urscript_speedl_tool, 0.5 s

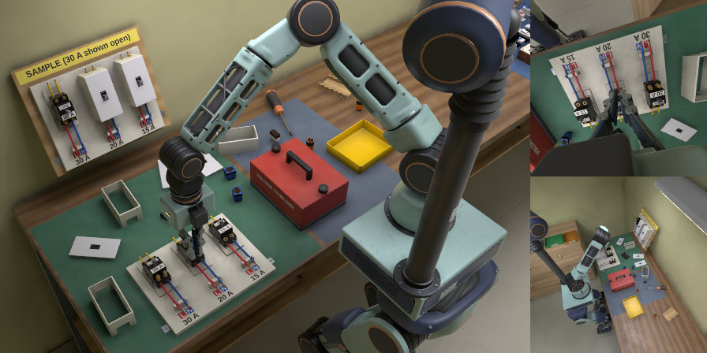R -152 1033 789, 0 100 0, -78 0 -62, 7. Base. Camera 1920, 0 71 70, 100 -1 0

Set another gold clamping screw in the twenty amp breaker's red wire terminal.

speedl(in_tool([-0.001, 0.001, 0.015, 0.00, 0.00, 0.00]), a=5)
rq_move(255)
set_base([0.000, 0.000, 0.000])
